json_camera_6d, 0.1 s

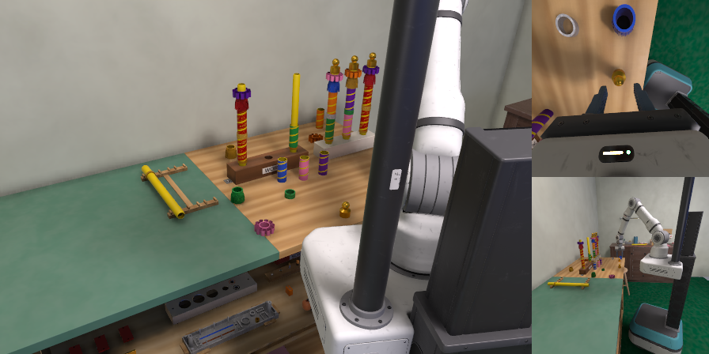R 389 -7 1416, -1 87 50, 61 40 -68, 48. Base. Camera 1547, 1 -86 -50
{"arm": {"position": [0.389, -0.007, 1.416], "rotation": [0.791, -0.297, 0.535, 0.612, 0.398, -0.684], "gripper": 0.048}, "base": [0.000, 0.000, 0.000]}

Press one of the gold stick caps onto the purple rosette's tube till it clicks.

{"arm": {"position": [0.389, -0.003, 1.419], "rotation": [0.791, -0.298, 0.535, 0.612, 0.397, -0.683], "gripper": 0.048}, "base": [0.000, 0.000, 0.000]}
